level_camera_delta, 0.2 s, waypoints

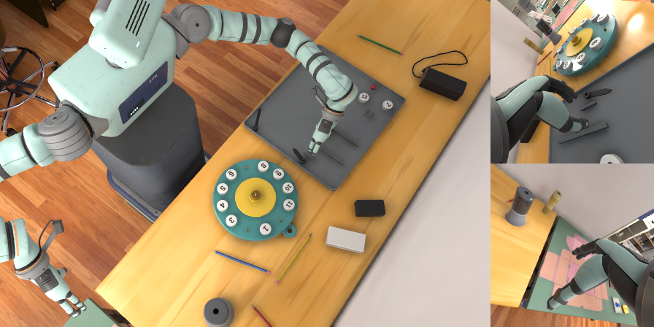R -386 936 84, 1 100 0, 54 -1 -84, 81, tips 13 -10 103, 18 89 104, 3 90 105. L 233 1134 548, 0 100 0, 40 1 92, 41, tips 13 -13 104, 20 -66 105, 6 -66 105. Base. Camera 1198, 1 92 39, 100 -1 0

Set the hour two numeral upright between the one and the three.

R500500500 L523501534501543500501t500500500i500500500m500500500 B500500500
